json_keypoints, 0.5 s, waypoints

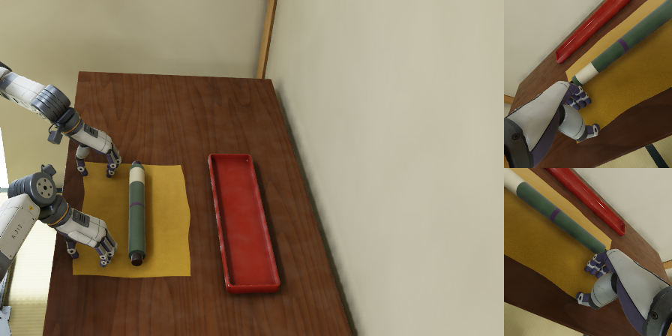R 466 -125 15, 0 1 -100, 100 -1 0, 46, tips 15 16 125, 21 77 125, 4 77 125, -12 77 122, -27 79 109. L 468 165 15, 1 -1 -100, -100 1 -1, 46, tips 15 -16 124, 21 -77 125, 4 -77 125, -13 -77 122, -27 -80 109. Base. Camera 553 -1137 1080, 19 77 -61, 98 -14 13
{"right": {"points": [465.4, -125.6, 134.9, 432.8, -124.7, 14.7, 499.1, -125.3, 15.0], "thumb": [15.0, 15.8, 124.6], "index": [21.0, 76.8, 125.5], "middle": [4.1, 77.5, 125.2], "ring": [-12.4, 76.8, 121.8], "little": [-27.4, 79.3, 109.2]}, "left": {"points": [467.9, 165.7, 134.7, 435.7, 165.3, 14.6, 501.3, 164.9, 14.9], "thumb": [15.4, -16.2, 124.3], "index": [20.7, -76.9, 125.2], "middle": [3.9, -76.7, 125.0], "ring": [-12.8, -76.9, 121.6], "little": [-27.4, -79.9, 109.5]}, "base": [0.0, 0.0, 0.000]}

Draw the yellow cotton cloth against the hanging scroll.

{"right": {"points": [474.0, -125.5, 134.1, 449.4, -125.5, 14.1, 498.6, -125.5, 14.1], "thumb": [14.9, 24.5, 124.6], "index": [21.0, 67.1, 125.5], "middle": [4.1, 67.6, 125.2], "ring": [-12.4, 67.1, 121.8], "little": [-27.5, 69.6, 109.2]}, "left": {"points": [476.3, 165.4, 133.8, 451.9, 165.0, 13.6, 502.2, 164.8, 14.0], "thumb": [15.3, -24.0, 124.3], "index": [20.7, -68.2, 125.2], "middle": [3.9, -68.4, 124.9], "ring": [-12.7, -67.1, 121.6], "little": [-27.5, -72.1, 109.5]}, "base": [0.0, 0.7, 0.000]}
